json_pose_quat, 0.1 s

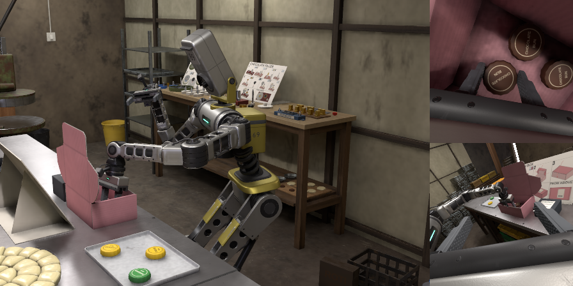R 338 -231 314, 39 92 -7, 90 -40 -16, 110. L 540 267 27, 20 12 -97, 51 -86 0, 57. Base. Camera 674 1996 703, -28 -93 -25, -96 29 0
{"right": {"position": [0.338, -0.231, 0.314], "rotation": [0.420, -0.640, -0.354, -0.538], "gripper": 0.110}, "left": {"position": [0.540, 0.267, 0.027], "rotation": [0.032, -0.957, -0.265, -0.115], "gripper": 0.057}, "base": [0.000, 0.000, 0.000]}

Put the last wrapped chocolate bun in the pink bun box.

{"left": {"position": [0.540, 0.267, 0.025], "gripper": 0.054}}
